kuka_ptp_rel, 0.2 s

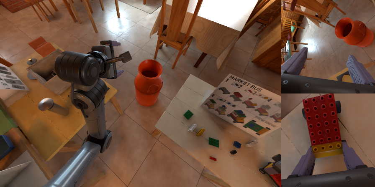R joints 73 97 -126 70 -53 5 46, 67 -779 47, -31 -13 -94, -38 92 0, 63. L joints 35 -9 -17 126 6 -110 100, 540 71 481, 74 -27 -61, -64 -3 -77, 94. Torso joints 427. Base. Camera 222 -5 800, 44 -2 -90, -5 -100 0

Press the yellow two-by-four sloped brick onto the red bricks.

R: PTP_REL {A1 -0.14, A2 -0.24, A3 -0.33, A4 0.17, A5 0.44, A6 0.05, A7 0.46}
R: GRIP(52.9)
L: PTP_REL {A1 0.06, A2 -0.02, A3 0.11, A4 -0.02, A5 0.00, A6 -0.05, A7 -0.12}
